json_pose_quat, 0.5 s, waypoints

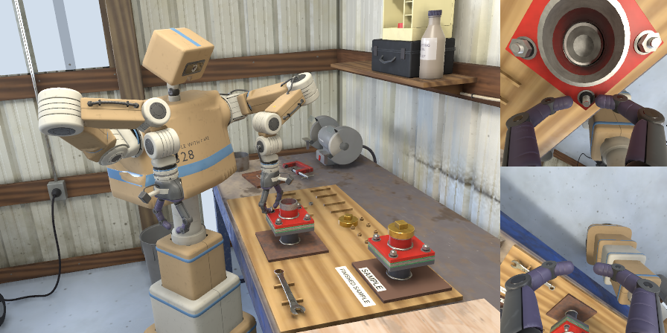R 301 -304 242, 0 1 -100, -100 0 0, 24, tips 0 -21 130, 0 20 130. L 284 138 122, -1 0 -100, 9 -100 0, 28, tips 0 23 130, 0 -22 130. Base. Camera 1109 -952 740, -61 73 -32, 78 62 -7
{"right": {"position": [0.301, -0.304, 0.242], "rotation": [0.002, -0.706, 0.708, 0.002], "gripper": 0.024, "thumb": [0.000, -0.021, 0.130], "index": [0.000, 0.020, 0.130]}, "left": {"position": [0.284, 0.138, 0.122], "rotation": [0.001, 0.999, 0.046, -0.003], "gripper": 0.028, "thumb": [0.000, 0.023, 0.130], "index": [0.000, -0.022, 0.130]}, "base": [0.000, 0.000, 0.000]}

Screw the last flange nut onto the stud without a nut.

{"right": {"position": [0.301, -0.305, 0.242], "gripper": 0.025}, "left": {"position": [0.278, 0.189, 0.153], "rotation": [0.000, 0.993, 0.116, -0.002]}}
